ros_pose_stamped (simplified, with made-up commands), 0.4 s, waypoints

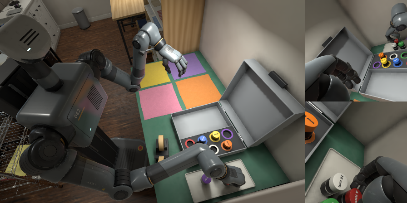R 713 -164 812, 2 -17 -98, 100 9 0, 26, tips 17 26 123, 25 68 124, 6 68 124, -13 40 61. L 462 257 1059, 16 -7 -98, -89 42 -17, 48, tips 16 -15 123, 26 -79 125, 6 -80 125, -15 -79 121. Base. Camera 495 -309 1599, -18 57 -80, 98 13 -13
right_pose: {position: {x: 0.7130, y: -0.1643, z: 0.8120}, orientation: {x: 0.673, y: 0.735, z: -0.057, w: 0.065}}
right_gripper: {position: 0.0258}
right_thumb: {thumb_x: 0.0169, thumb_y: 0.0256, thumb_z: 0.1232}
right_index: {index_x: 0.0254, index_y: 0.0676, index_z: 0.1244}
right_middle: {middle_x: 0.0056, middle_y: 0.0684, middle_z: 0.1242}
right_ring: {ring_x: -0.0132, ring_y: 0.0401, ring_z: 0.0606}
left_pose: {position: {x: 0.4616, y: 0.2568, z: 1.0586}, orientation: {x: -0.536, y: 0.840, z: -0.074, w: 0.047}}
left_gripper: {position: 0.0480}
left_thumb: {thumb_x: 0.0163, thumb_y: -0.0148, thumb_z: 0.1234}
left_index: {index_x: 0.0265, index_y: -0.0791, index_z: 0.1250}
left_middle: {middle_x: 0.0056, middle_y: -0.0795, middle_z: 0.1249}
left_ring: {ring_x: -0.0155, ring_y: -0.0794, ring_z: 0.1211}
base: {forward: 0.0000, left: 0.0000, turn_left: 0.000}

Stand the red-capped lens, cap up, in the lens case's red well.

right_pose: {position: {x: 0.7123, y: -0.1640, z: 0.8368}, orientation: {x: 0.672, y: 0.736, z: -0.056, w: 0.065}}
right_gripper: {position: 0.0117}
right_thumb: {thumb_x: 0.0180, thumb_y: 0.0360, thumb_z: 0.1210}
right_index: {index_x: 0.0255, index_y: 0.0626, index_z: 0.1233}
right_middle: {middle_x: 0.0056, middle_y: 0.0628, middle_z: 0.1223}
right_ring: {ring_x: -0.0132, ring_y: 0.0406, ring_z: 0.0580}
left_pose: {position: {x: 0.4615, y: 0.2567, z: 1.0587}, orientation: {x: -0.536, y: 0.840, z: -0.074, w: 0.047}}
left_gripper: {position: 0.0484}
left_thumb: {thumb_x: 0.0163, thumb_y: -0.0146, thumb_z: 0.1234}
left_index: {index_x: 0.0262, index_y: -0.0786, index_z: 0.1250}
left_middle: {middle_x: 0.0056, middle_y: -0.0789, middle_z: 0.1249}
left_ring: {ring_x: -0.0153, ring_y: -0.0788, ring_z: 0.1211}
